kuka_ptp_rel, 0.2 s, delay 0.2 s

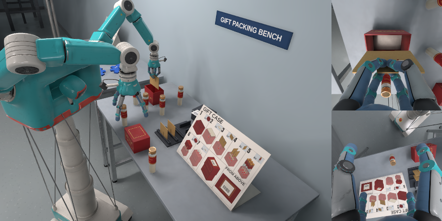R joints 124 31 -104 76 -49 79 149, 468 -37 416, 0 0 -100, 0 100 0, 126, tips 0 -73 123, 72 0 123, 0 72 123, -72 0 123. L joints 11 128 -71 109 -51 33 -13, 162 654 191, 0 1 -100, 96 26 1, 4, tips 0 8 122, 8 0 124, 0 -9 123, -9 0 123. Torso joints 606. Base. Camera 934 -639 916, -38 74 -56, 88 48 4

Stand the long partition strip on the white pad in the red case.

L: PTP_REL {A1 -2.13, A2 -0.49, A3 2.48, A4 0.41, A5 -3.60, A6 0.20, A7 3.86}
L: GRIP(0.1)
L: SET_ring({ring_x 0.1, ring_y 0.0, ring_z 1.5})
